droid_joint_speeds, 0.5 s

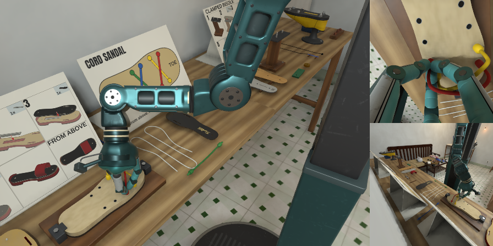R joints -31 6 85 40 -91 90, 328 232 69, 0 0 -100, 52 -85 0, 1, tips 0 -10 154, 6 3 153, -8 4 154. Torso joints 833. Base. Camera -73 564 669, 42 -67 -62, -85 -52 -1

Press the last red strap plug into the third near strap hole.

[0.00, -0.01, 0.05, 0.00, -0.03, 0.03, 0.96, 0.000, -0.030, 0.004, 0.030, 0.017, 0.007, -0.031, 0.017, 0.007, 0.001, 0.000, 0.000, 0.000]
